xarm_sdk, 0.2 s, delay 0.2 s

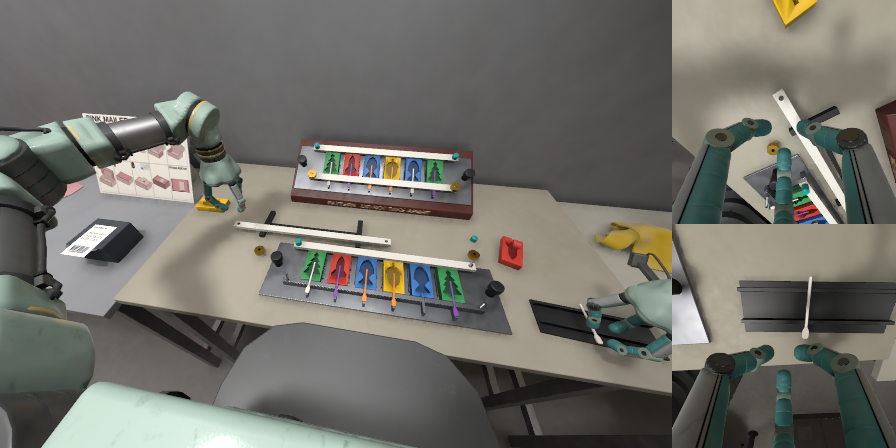R 332 -485 85, 0 1 -100, -55 -83 -1, 27, tips 0 -22 147, 19 11 147, -18 11 146. L 529 375 118, 0 0 -100, 100 1 0, 34, tips 0 25 147, 22 -12 147, -22 -12 147. Base. Camera 104 12 542, 68 11 -73, 16 -99 0
right.set_servo_cartesian([332.5, -485.2, 84.6, -179.6, 0.2, -33.6])
right.set_gripper_position(162)
right.move_thumb(0.0, -21.6, 146.8)
right.move_index(18.9, 10.9, 146.7)
right.move_middle(-18.4, 10.6, 146.5)
left.set_servo_cartesian([528.9, 375.3, 117.5, 180.0, -0.2, 90.4])
left.set_gripper_position(203)
left.move_thumb(0.0, 25.1, 146.8)
left.move_index(21.6, -12.4, 146.6)
left.move_middle(-21.7, -12.2, 146.6)
base.move(0.0, 0.0, 0.0)

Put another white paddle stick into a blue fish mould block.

right.set_servo_cartesian([331.6, -520.3, 65.6, -180.0, -0.2, -33.7])
right.set_gripper_position(165)
right.move_thumb(0.0, -21.8, 146.9)
right.move_index(19.1, 11.1, 146.8)
right.move_middle(-18.8, 10.8, 146.6)
left.set_servo_cartesian([529.0, 375.0, 117.5, 180.0, -0.2, 90.4])
left.set_gripper_position(204)
left.move_thumb(0.0, 25.4, 146.8)
left.move_index(21.7, -12.3, 146.8)
left.move_middle(-21.4, -12.0, 146.7)
base.move(0.0, -0.1, 0.0)
